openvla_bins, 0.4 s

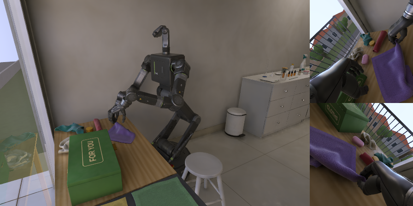R -333 155 1532, 1 94 35, -71 25 -65, 0, tips 16 45 122, 20 61 126, 4 54 124, -12 51 122, -27 53 110. L -242 121 1246, 2 94 35, 99 4 -14, 40, tips 15 -20 124, 21 -74 125, 4 -74 125, -13 -75 122, -28 -77 110. Base. Camera 1419, -1 -94 -35

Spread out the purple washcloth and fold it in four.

141 123 134 128 135 131 0 128 128 128 128 128 128 128 128 128 128 128 128 128 128 128 89 131 172 129 168 143 106 128 128 128 128 128 128 128 128 128 128 128 128 128 128 128 128 128 128
